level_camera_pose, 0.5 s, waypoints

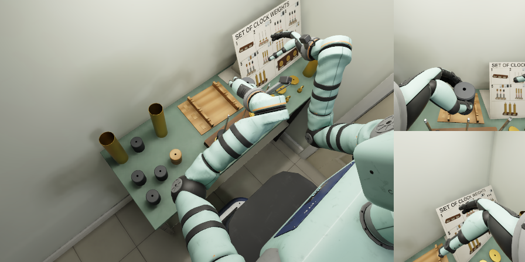R 264 545 595, -74 64 19, 25 0 97, 81, tips 12 -10 103, 20 89 104, 6 90 106. L 165 566 450, 36 71 61, 86 0 -51, 38, tips 12 -13 105, 20 -64 105, 4 -63 106. Base. Camera 866, 2 89 46, 100 -2 0
R566636399426564519525500597081t500500500i500500500m500500500 L541642363536571561586500449038t500500500i500500500m500500500 B500500500

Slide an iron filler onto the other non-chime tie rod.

Rt501500501 L547643360536571561586500449023t504467489i498517496m500517494
